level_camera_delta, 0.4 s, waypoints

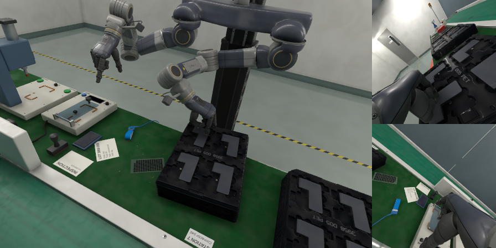R -259 356 757, 0 100 -1, -45 -1 -90, 72, tips 15 -12 123, 15 106 124, 6 44 74, -10 40 66, -22 39 59. L 112 484 607, 20 98 -7, -92 21 32, 0, tips 21 -44 80, 17 -48 125, 6 -43 75, -10 -40 67, -22 -38 60. Camera 563, 5 60 80, 100 -9 0

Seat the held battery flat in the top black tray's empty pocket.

R500500500500500500499t500500500i500500501m500500499r500499500l500500500 L500506499500500500500t500500500i500502500m500500500r500500500l500500500
